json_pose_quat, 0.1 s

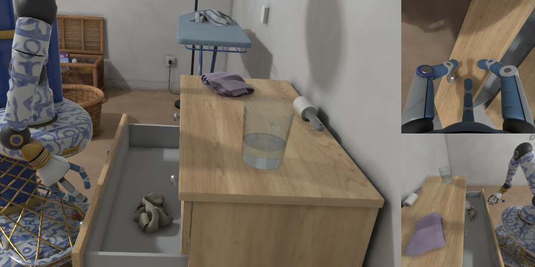R 402 -42 118, 27 54 -80, 64 53 57, 44, tips 0 -30 147, 26 15 147, -26 15 147. Camera 1305 -569 781, -60 69 -41, 73 68 7
{"arm": {"position": [0.402, -0.042, 0.118], "rotation": [0.018, 0.370, 0.873, 0.317], "gripper": 0.044, "thumb": [0.000, -0.030, 0.147], "index": [0.026, 0.015, 0.147], "middle": [-0.026, 0.015, 0.147]}}

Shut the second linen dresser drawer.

{"arm": {"position": [0.416, -0.027, 0.111], "rotation": [0.019, 0.372, 0.873, 0.315]}}
